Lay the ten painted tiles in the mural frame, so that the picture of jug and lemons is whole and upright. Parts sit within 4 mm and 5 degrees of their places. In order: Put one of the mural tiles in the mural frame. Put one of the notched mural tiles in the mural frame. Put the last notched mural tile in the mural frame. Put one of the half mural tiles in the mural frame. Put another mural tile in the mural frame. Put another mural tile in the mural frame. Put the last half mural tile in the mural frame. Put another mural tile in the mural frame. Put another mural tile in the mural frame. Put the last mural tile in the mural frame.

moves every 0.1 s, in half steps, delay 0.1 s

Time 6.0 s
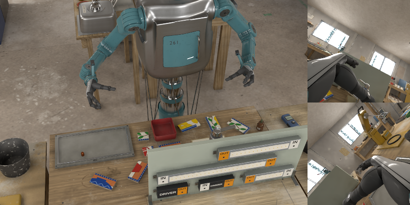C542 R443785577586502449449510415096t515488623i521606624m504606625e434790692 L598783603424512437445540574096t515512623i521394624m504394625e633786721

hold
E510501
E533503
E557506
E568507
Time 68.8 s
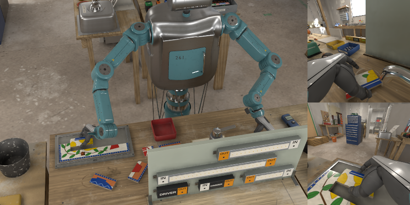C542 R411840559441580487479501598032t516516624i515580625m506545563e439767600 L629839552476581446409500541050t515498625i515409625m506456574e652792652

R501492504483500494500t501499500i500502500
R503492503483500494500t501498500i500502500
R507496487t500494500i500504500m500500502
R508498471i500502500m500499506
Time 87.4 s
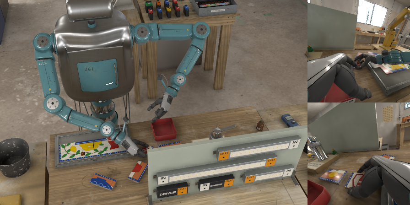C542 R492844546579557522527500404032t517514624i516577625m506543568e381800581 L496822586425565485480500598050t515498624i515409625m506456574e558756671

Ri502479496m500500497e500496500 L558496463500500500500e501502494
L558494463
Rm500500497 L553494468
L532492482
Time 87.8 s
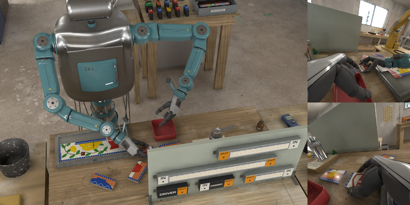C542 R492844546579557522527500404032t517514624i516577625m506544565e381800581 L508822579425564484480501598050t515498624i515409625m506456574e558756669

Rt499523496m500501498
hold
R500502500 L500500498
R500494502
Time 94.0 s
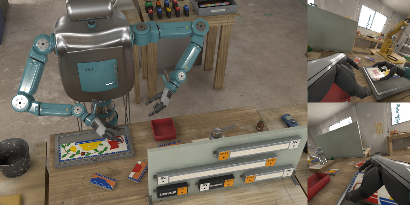C542 R455831562583555509519487403050t514503624i515591626m506543574e339806591 L492814589418554482479500598045t515494625i515412626m506456575e557755677

R451466490504498489500 L523502458
R433464489507498485500 L542506435500500500500
R415470487507498485500 L551518427501500496500
R401476486507498485500 L560530426504498491500e502506439
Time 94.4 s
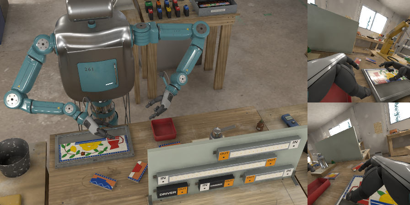C542 R446825560587549512519489403050t514503624i515591626m506543574e329801592 L495815582418554481478501598045t515494625i515412626m506456575e558756671

R395488485507498487500 L562540427505498483500
R393500485508498491500 L557550430506498479500
R393508483 L554552431505498475500
R393510483504500501500 L551558439505496473500
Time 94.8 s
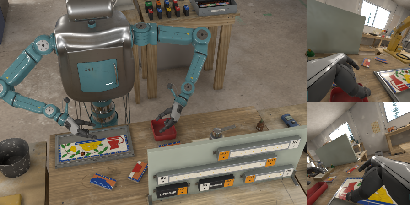C542 R424821557590540515520492402050t514503624i515591626m506543574e311792602 L508823566424563483478500598045t515494625i515412626m506456575e559757656

R395510485505500507500 L545554448505496473500
R395508485504502513500 L537548456507498475500
R393504483501502516500 L527540467504500478500
R395500485500500520500 L519534477503498484500
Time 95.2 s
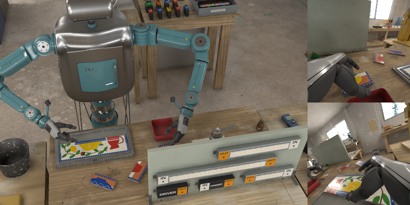C542 R402823554588544516519496402050t514503624i515591626m506543574e300779609 L518835555437576485477499597045t516494625i515412626m506456575e556756642

R401494484500500522500 L510528492t495497500
R409488484499500524500 Lt489498500
R423486489500500522500 Lt487502500
R438488494500500518500
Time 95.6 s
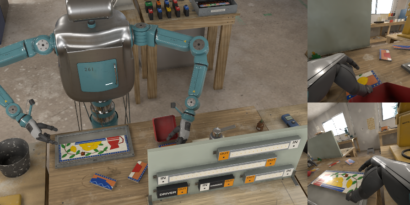C542 R380823551580557515520499402050t514503624i515591626m506543574e294762613 L521839552442581487476499597043t519492625i515412626m506456575e555756637

R466496497 Lt500501500
R488500498 Lt501501500
hold
Lt501501500
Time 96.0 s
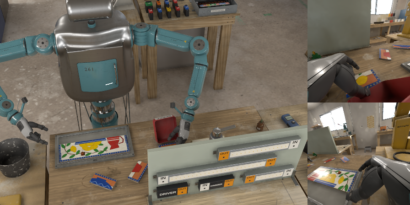C542 R372821550576564515520500402050t514503624i515591626m506543574e293757616 L520839552442581486476500597044t514493625i515412626m506456575e555757637

hold
hold
hold
hold
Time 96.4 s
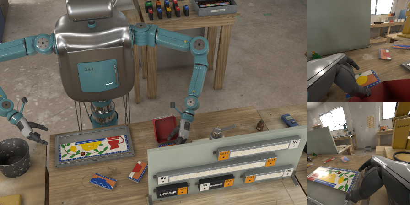C542 R372821550576564515520500402050t514503624i515591626m506543574e293757616 L520839552442581486476500597045t515494625i515412626m506456575e555757638

L500518500t500501500i500504500
L500534500500500498500i500509500
L500530498i500510500
L498516498t499497500i500500499
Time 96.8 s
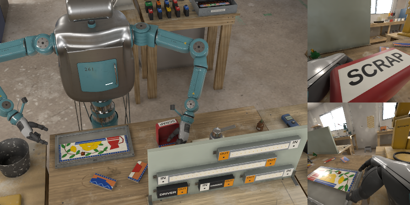C542 R372821550576564515520500402050t514503624i515591626m506543574e293757616 L520843552443581486476499597044t517496624i515419626m506456575e555760637

Lt498486500i501505499m500500498
L498510502t498478499i501513498m500500497
Lt497474497i501519497m500500497
Lm500500497
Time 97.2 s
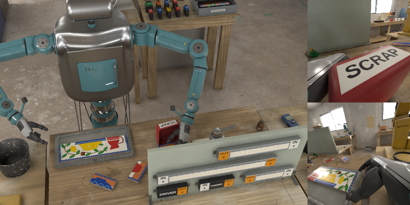C542 R372821550576564515520500402050t514503624i515591626m506543574e293757616 L520844552443581487476499597034t521490625i516425625m506456572e554761636

Lt496476496i502518496m500500497
Li502519496m500500497
Lm500500497
Lm500500497
L500502500
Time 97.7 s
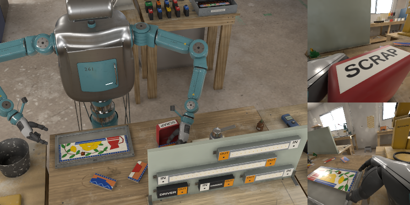C542 R372821550576564515520500402050t514503624i515591626m506543574e293757616 L520844552443581486476499597032t521488624i516425625m506456568e554761637

L498492502m500500497
L485476503498500502500
L466460506497500505500t497477496i502520496m500499498
L442450507498500510500t501480496m500499498
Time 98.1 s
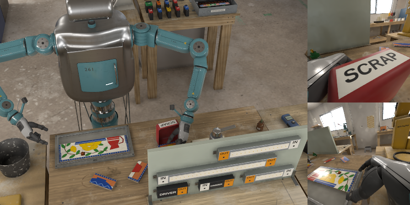C542 R372821550576564515520500402050t514503624i515591626m506543574e293757616 L519842552443581486476499597027t517483624i515427624m506456565e555759637

L425450509499502514500t503482497i501515497
L412456511499502516500t503486498i501511498
L405462514500502518500t503489499i501507499
L399468515501502516500t503492500i501505500
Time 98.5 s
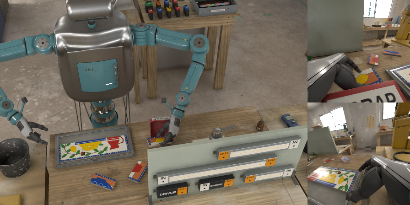C542 R372821550576564515520500402050t514503624i515591626m506543574e293757616 L504832554435575486476498597027t516484624i515427625m506455563e555754637

L397478514499500514500t502494500i500503500m500500501
L395488514502500513500t501496500i500502500m500500502
L395492514502500511500t500498500i500502500m500501503
L395496514502502509500m500501504
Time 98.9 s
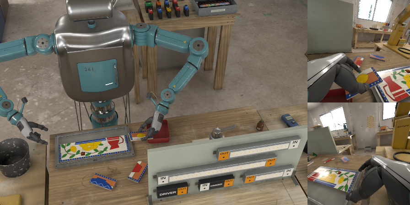C542 R372821550576564515520500402050t514503624i515591626m506543574e293757616 L482827557428568486477495597028t517483625i515426625m506455564e554758634

L395500516501502506500t499499500i500501500m500501504
L393500513501502504500m500500504
L393500513504500501500t498499500i500498500m500500506e452528431
L393500513504502499500m500500506e443520426
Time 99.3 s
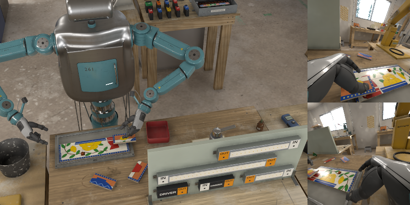C542 R372821550576564515520500402050t514503624i515591626m506543574e293757616 L460826560425564488478493597026t517482625i515427625m506457569e548765623

L393500513505502497500m500500503e434518424
L393502515505502495500m500500502e422516421
L393504515506502491500e411512423
L393506513506502489500e400510427
